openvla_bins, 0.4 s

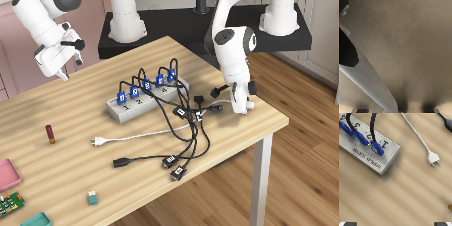R -329 -149 1583, 50 76 41, -35 61 -71, 79. L 269 -32 1668, 33 77 54, 22 -62 75, 55. Camera 1852, -6 -78 -63

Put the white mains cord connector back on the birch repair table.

128 128 128 128 128 128 253 128 128 128 128 128 128 0
